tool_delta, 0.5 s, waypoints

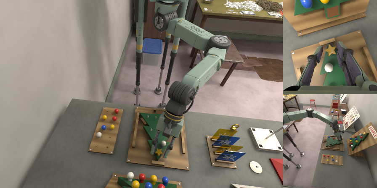R 96 573 218, -22 86 -47, -91 -1 41, 38. Camera 1392, 3 74 67, 100 -4 0

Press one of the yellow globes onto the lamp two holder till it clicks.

R510527473500500500501
